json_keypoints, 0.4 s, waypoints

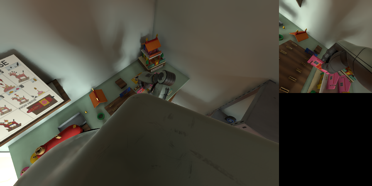R 200 -449 260, 7 -3 -100, 92 -39 7, 0, tips 20 46 148, 31 64 150, 8 65 149, -14 50 68. Base. Head -66 61. Camera 57 -60 909, 20 -44 -87, -91 -41 0
{"arm": {"points": [191.9, -445.3, 379.6, 190.8, -445.5, 259.2, 209.1, -453.2, 260.7], "thumb": [19.6, 46.3, 147.8], "index": [30.8, 64.5, 149.7], "middle": [8.3, 64.7, 149.0], "ring": [-13.8, 50.2, 68.4]}, "base": [0.0, 0.0, 0.000], "head": [-1.152, 1.063]}

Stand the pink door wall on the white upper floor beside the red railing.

{"arm": {"points": [146.7, -525.4, 409.1, 145.4, -525.0, 288.7, 163.7, -532.9, 290.1], "thumb": [21.4, 58.9, 143.6], "index": [29.5, 58.6, 147.3], "middle": [7.5, 59.1, 146.2], "ring": [-13.7, 52.0, 66.9]}}
